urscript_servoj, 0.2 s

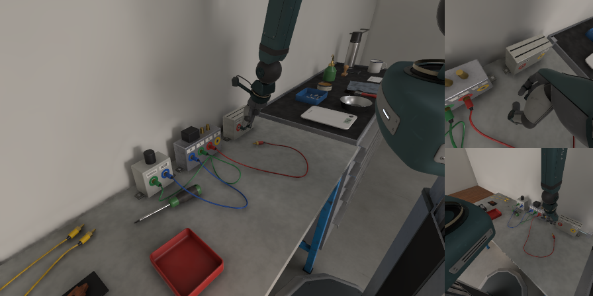R joints 28 55 114 -7 59, 493 -192 92, 20 48 -86, 18 -88 -45, 9, tips 17 30 106, 18 64 108, 7 44 74. Torso joints 858. Base. Camera 248 514 504, 35 -76 -54, -91 -41 -2
servoj([0.4944, 0.9534, 1.9928, -0.1181, 1.0313])
rq_move(230)
set_thumb([0.017, 0.030, 0.106])
set_index([0.018, 0.064, 0.108])
set_middle([0.007, 0.044, 0.074])
set_torso([0.858])
set_base([0.000, 0.000, 0.0000])

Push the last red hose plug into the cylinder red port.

servoj([0.5619, 0.9590, 2.0409, -0.2818, 0.7626])
rq_move(231)
set_thumb([0.018, 0.030, 0.106])
set_base([0.000, 0.000, 0.0003])
